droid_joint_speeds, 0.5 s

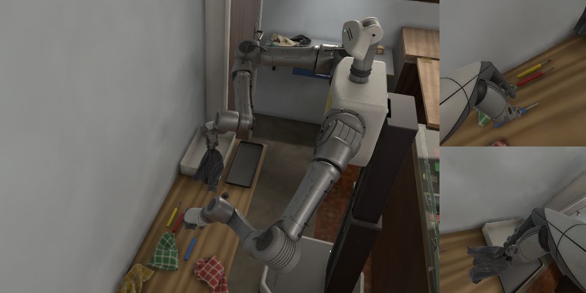R joints 88 18 -92 107 68 -106 157, 556 52 298, 0 0 -100, 65 -76 0, 0, tips 18 44 134, 26 54 136, 4 48 133, -11 50 131. L joints 23 68 -69 111 7 -38 90, 532 318 103, 0 -17 -98, -100 0 0, 11, tips 15 -31 134, 16 -70 135, 7 -47 80, -11 -44 71. Torso joints 906. Base. Camera 178 1222 1371, 21 -72 -66, -96 -29 1

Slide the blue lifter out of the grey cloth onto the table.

[0.00, 0.00, 0.00, 0.00, 0.00, 0.00, 0.00, 1.00, 0.000, 0.000, 0.000, 0.000, 0.000, 0.000, 0.000, 0.000, 0.000, 0.000, 0.000, 0.000, 0.00, 0.00, 0.00, 0.00, 0.00, 0.00, 0.00, 0.04, -0.014, 0.082, -0.001, 0.015, -0.086, 0.000, 0.000, -0.118, 0.110, -0.003, -0.126, 0.123, 0.000, 0.000, 0.000, 0.000]
